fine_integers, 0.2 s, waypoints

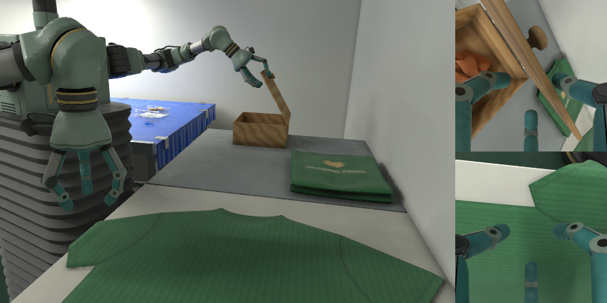R 516 -287 151, 0 0 -100, 11 99 0, 57, tips 0 -36 147, 32 18 147, -32 19 147. L 393 649 258, 70 25 -67, 64 21 74, 55, tips 0 36 147, 31 -18 146, -31 -18 146. Base. Camera 992 -638 408, -48 82 -30, 86 51 2
51580,-28738,15081,-1670,-31355,-38,5717,0,-3647,14651,3157,1841,14675,-3167,1861,14664,39318,64865,25813,14616,20448,9158,5544,0,3581,14654,3084,-1763,14645,-3105,-1789,14643,0,0,0

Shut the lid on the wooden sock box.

51627,-28720,15095,-1668,-31355,-31,5689,0,-3673,14687,3123,1833,14669,-3182,1875,14677,34237,62807,20822,14171,19766,9719,5520,0,3560,14650,3108,-1786,14652,-3156,-1775,14619,1,-4,-2
